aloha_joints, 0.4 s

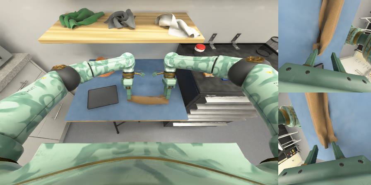R joints 82 26 -105 71 141 -108 -13, 429 -176 865, -52 -1 -85, 85 1 -52, 45. L joints 74 10 -91 61 137 -116 0, 427 61 865, -52 0 -86, -86 1 52, 45. Torso joints 359. Base. Head 0 58. Camera 127 0 1381, 53 0 -85, 0 -100 0
[1.299, 0.173, -1.596, 1.065, 2.392, -2.033, -0.004, 0.41, 1.431, 0.448, -1.826, 1.240, 2.464, -1.885, -0.220, 0.41, 0.359, 0.000, 0.000, 0.000, -0.001, 1.013]

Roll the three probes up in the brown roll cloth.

[1.321, 0.292, -1.587, 1.381, 2.158, -1.872, 0.104, 0.49, 1.470, 0.569, -1.805, 1.524, 2.209, -1.709, -0.122, 0.49, 0.359, 0.000, 0.000, 0.000, -0.001, 1.012]
